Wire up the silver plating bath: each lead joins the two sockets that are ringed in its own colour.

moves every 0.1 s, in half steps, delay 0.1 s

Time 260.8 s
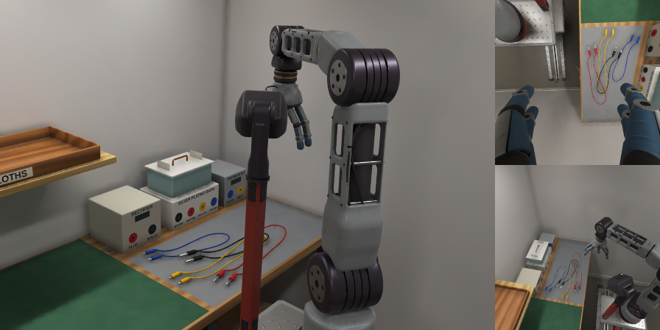C521 R525609585500600499423500563126t518426647i518574647m482574647r482426647e554549494

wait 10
R500498500
R499490498e497490499
R499478498e494478496
R497466499e491464495
R499458498e489458496
R499448498e487456495
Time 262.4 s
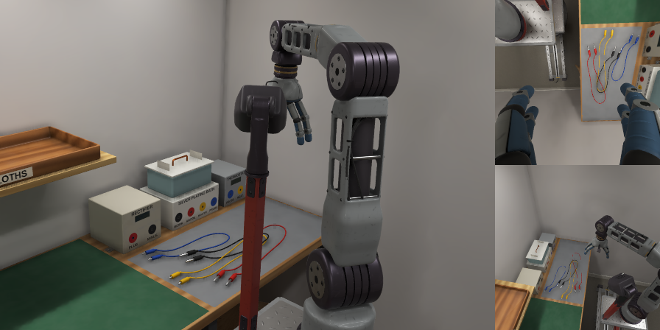C521 R525603585500600499423500563126t518426647i518574647m482574647r482426647e552543494

R499446498e487456495
R497448499e485456496
R497454499e485456496
R500456500e485456496
R499456498e484456494
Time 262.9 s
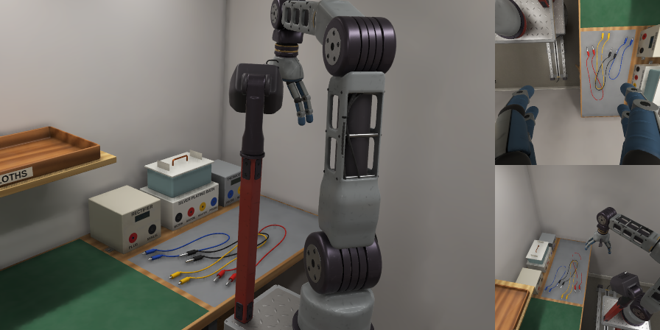C521 R524590584500600499423500563126t518426647i518574647m482574647r482426647e548532493

R499454498e484456494
R499458498e482458495
R500458500e482458495
R498456501e482458495
R497458499e480458496
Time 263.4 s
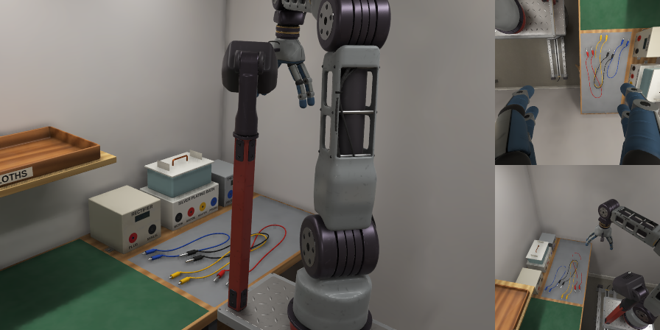C521 R524579584500600499423500563126t518426647i518574647m482574647r482426647e544521491

R500458500e480458496
R500456500e479458494
R500454500e478458495
R500456500e478458495
R500456500e477460498
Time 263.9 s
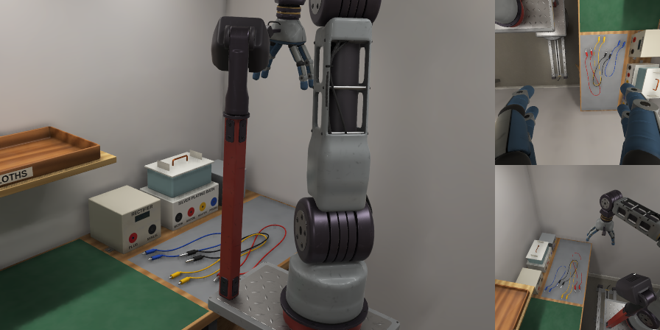C521 R524566584500600499423500563126t518426647i518574647m482574647r482426647e538510490

R503456501e477462498
R504460503e478462500
R502468504e476464501
R503476505e480472501
R505488506e490486503
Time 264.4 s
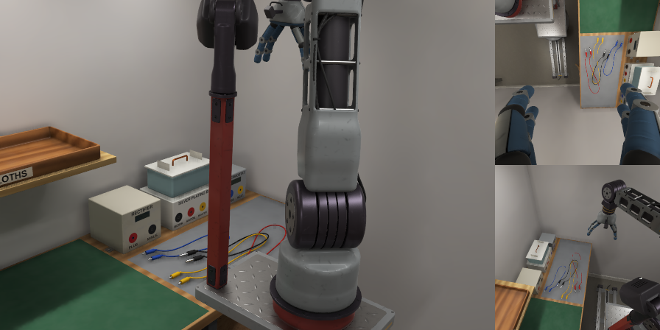C521 R525557584500600499423500563126t518426647i518574647m482574647r482426647e533501490

hold
hold
hold
hold
hold
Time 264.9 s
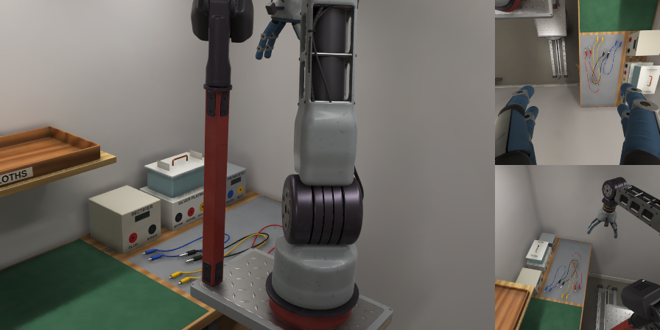C521 R525557585500600500423500563126t518426647i518574647m482574647r482426647e533500491

B502500502
B507500506
B514500512
B521500519
B527500525
B534499531
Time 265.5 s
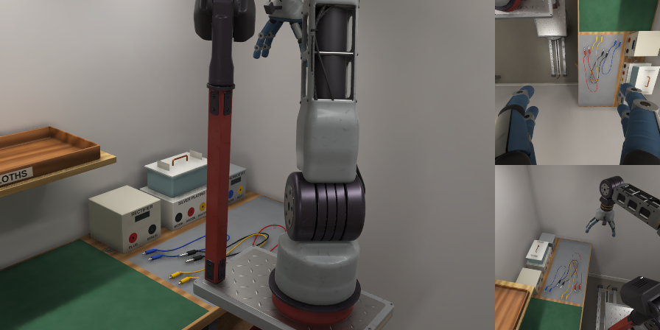C521 R522556592500600500420500559126t518426647i518574647m482574647r482426647e534500498

B540498536
B547497541
B552495545
B557493549
B561491553
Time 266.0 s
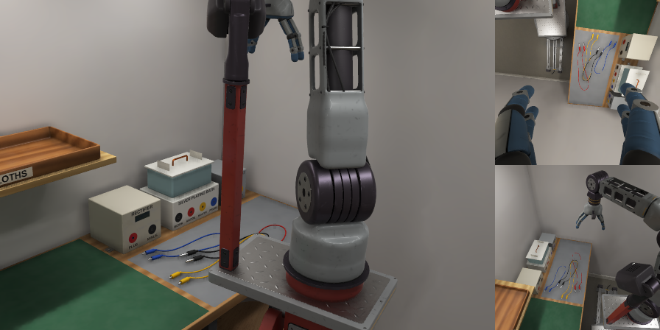C521 R515556610500600500412500547126t518426647i518574647m482574647r482426647e540500519

B565487556
B569483559
B571480561
B572477562
B571473563
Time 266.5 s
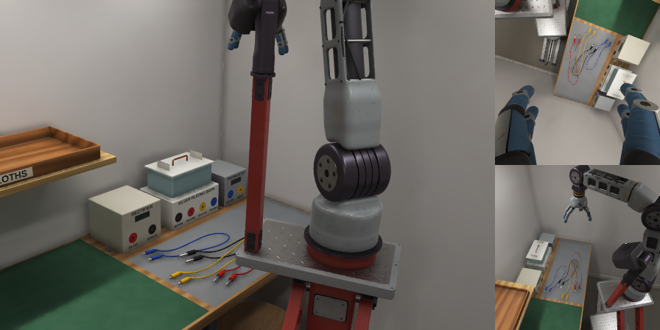C521 R506557630500600500404500529126t518426647i518574647m482574647r482426647e550500549

B570470563
B568467562
B565465561
B562463559
B558462557
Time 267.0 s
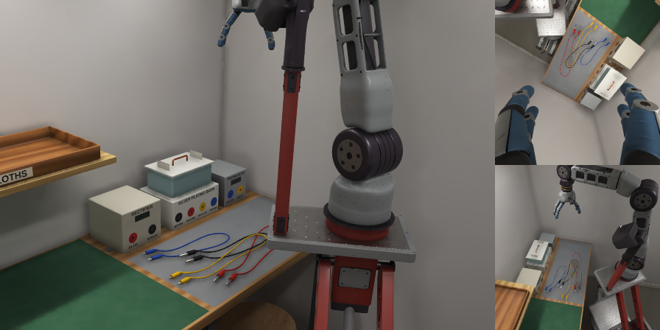C521 R498556648500600500400500505126t518426647i518574647m482574647r482426647e560500576

B552462554
B547463551
B542465547
B536467543
B530470537
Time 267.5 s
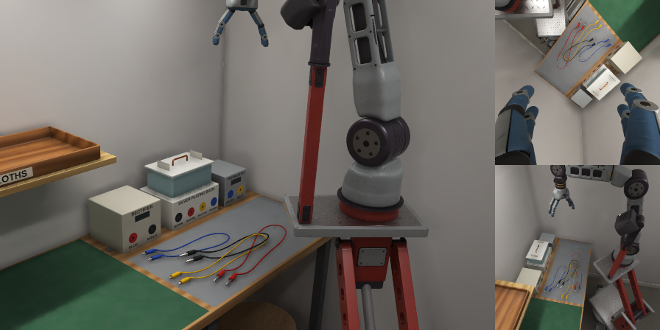C521 R495557656500600500401500489126t518426647i518574647m482574647r482426647e568500596

B525474532
B521478526
B516482521
B510487515
B506493509
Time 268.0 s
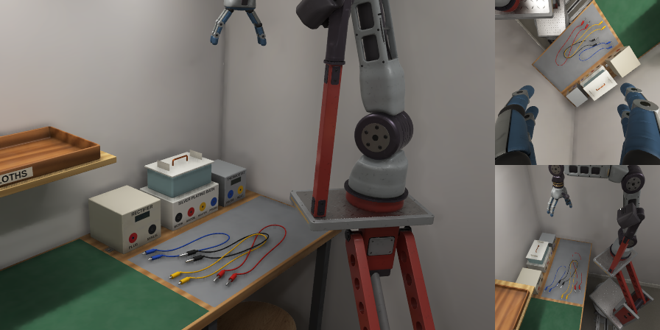C521 R494557658500600500402500479126t518426647i518574647m482574647r482426647e572500605

hold
hold
hold
hold
hold
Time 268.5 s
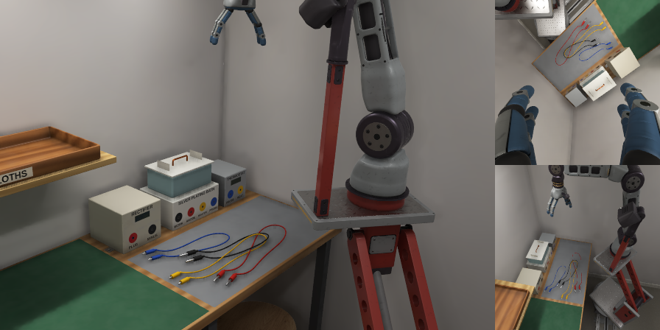C521 R493556658500600500402500478126t518426647i518574647m482574647r482426647e572500605

hold
R490508489t500503500i500498500m500498500r500502500
R479518479500498500500t500506500i500494500m500494500r500506500
R466530467500496500500t500509500i500491500m500491500r500509500
R460540459500492500500t500510500i500490500m500490500r500510500
R453552449500486500500t500509500i500490500m500490500r500510500
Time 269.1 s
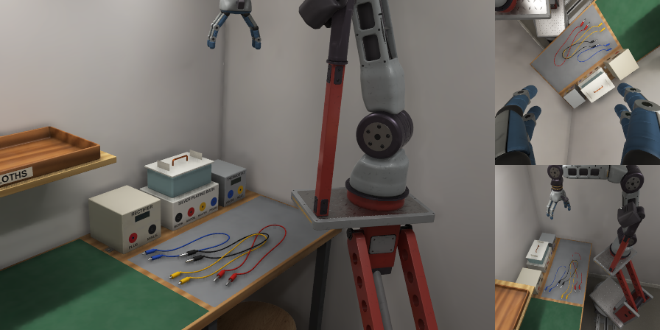C521 R488561653500600500403500476116t518434647i518566647m482566647r482434647e570501605

R449562445501478502500t500507500i500490500m500490500r500511500
R447572446501470502500t500505500i500489500m500489500r500511500
R451578448500462500500t500505500i500489500m500489500r500511500
R454582451500456500500t500506499i500489499m500489499r500511499
R458584454498454501500t500507500i500489495m500489495r500511495
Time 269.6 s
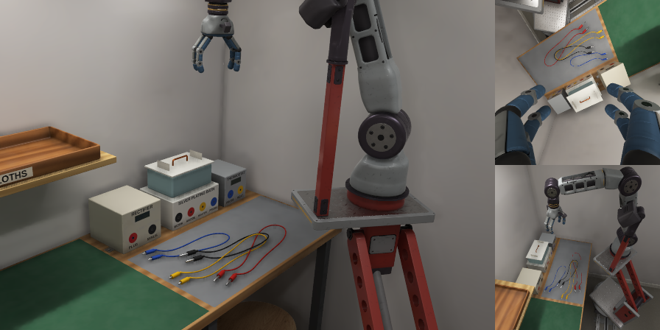C521 R476579639501600500412501453088t518445647i518550647m482550647r482451647e562503603

R460584459498454501500t500508500i500489491m500489491r500511490
R461588461500454500500t500509498i500490487m500490487r500510486
R462590463501454502500t500509494i500490488m500490488r500510488
R463590465501454502500t500509491i500490492m500490492r500510493
R464592466500454500500t500509489i500490497m500490497r500510498
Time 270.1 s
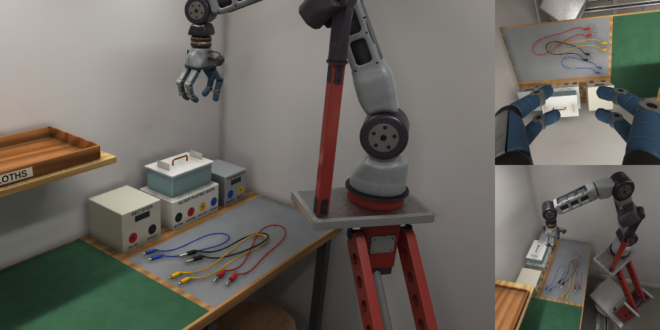C521 R466601629500600500438500421056t518459643i518532632m482532632r482469632e550507603

R464592466500454500500t500509489i500497499m500497499r500503499
R465594468498454501500t500509493i500496500m500496500r500504500
R465594470498454501500t500508497
R465594470500454500500t500506499
R465594470501454502500t500496503i500497499m500497499r500503499
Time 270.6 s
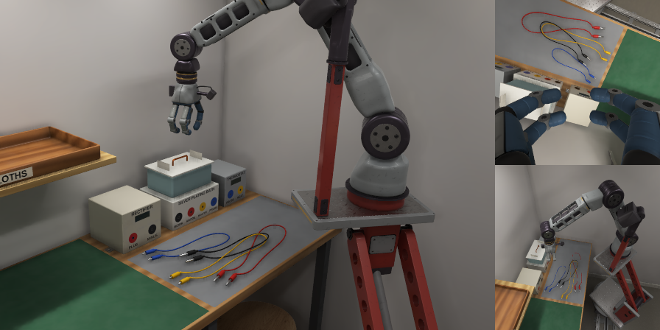C521 R457625621501600500475500403035t518473631i518524631m482524631r482476631e535516603

R466594472501454502500t500503500i500499500m500499500r500501500
R468596475500454500500
R469596477500454500500
R472598478500456500500
R473598480499456503500
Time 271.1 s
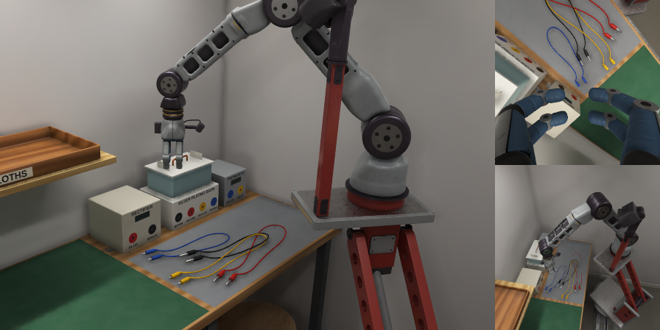C521 R449650614501600500517500401030t518477631i518523631m482523631r482478631e520529602

R473600482499456503500
R478600486501460502500
R479602488501466502500
R484596490499476503500
R489586492497482504500
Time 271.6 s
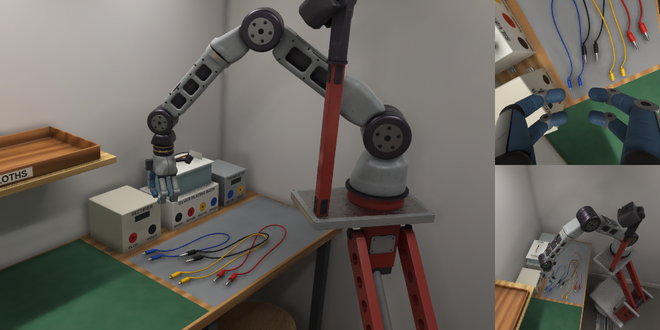C521 R442679610500600500551500414030t518477631i518523631m482523631r482477631e507546601

R494572496496488506500
R496562497
R499548498499498503500
R499534498
R498518501
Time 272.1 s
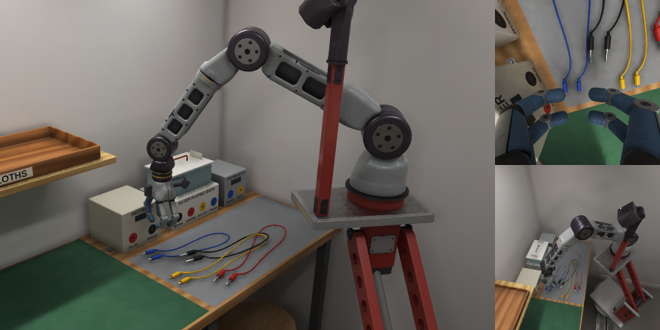C521 R441693609497600498556500417030t518477631i518523631m482523631r482477631e501556602

hold
hold
hold
Rm500492503r500508503
hold
Rm500492503r500508503
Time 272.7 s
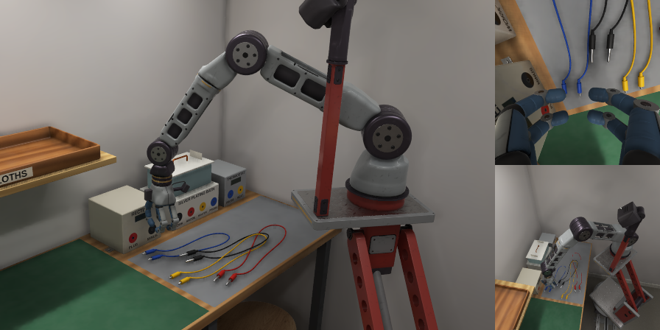C521 R441694609497600498556500417030t518477631i518523631m482518633r482482633e501556602

Rm500492503r500508503
Rm500492502r500508502
Rm500492502r500508502
Rm500494502r500506502
Rm500497503r500503503
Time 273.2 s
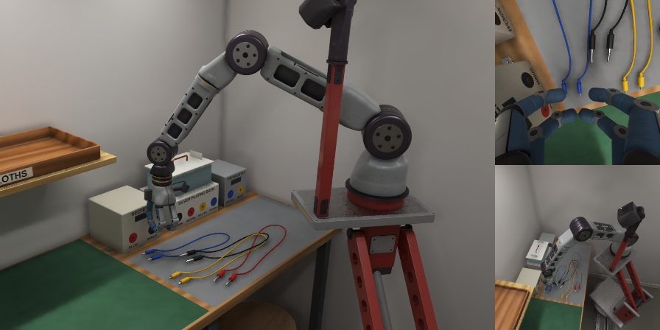C521 R441694609497600498556500417030t518477631i518523631m482507638r482493638e501556602

Rm500500504r500500504
Rm500502504r500498504
Rm500503504r500496504
Rm500504504r500495504
R502504499m500505504r500495504
R504520498500498500500m500504503r500496503
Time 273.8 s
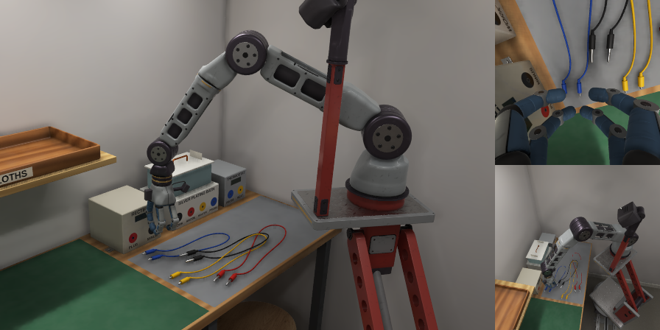C521 R441695609497600498556500417030t518477631i518523631m482513645r482487645e501556602

R505540497
R504564500498496501500
R504578500498494501500
R503576501500494500500
R499560498501496502500
